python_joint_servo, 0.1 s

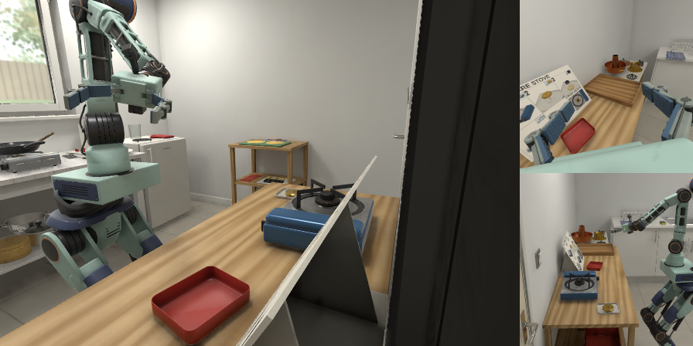R joints 33 -6 21 139 -101 51 -59, 409 -298 348, 38 -88 -29, -87 -45 19, 138. Torso joints 328. Base. Camera 852 -691 354, -35 90 -24, 93 36 -2
arm.servo_j([0.572, -0.104, 0.364, 2.425, -1.764, 0.897, -1.034])
arm.gripper.move(0.138)
torso.move(0.328)
base.move(0.000, 0.000, 0.000)

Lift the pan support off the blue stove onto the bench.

arm.servo_j([0.572, -0.103, 0.365, 2.424, -1.762, 0.900, -1.035])
base.move(0.030, 0.029, 0.000)
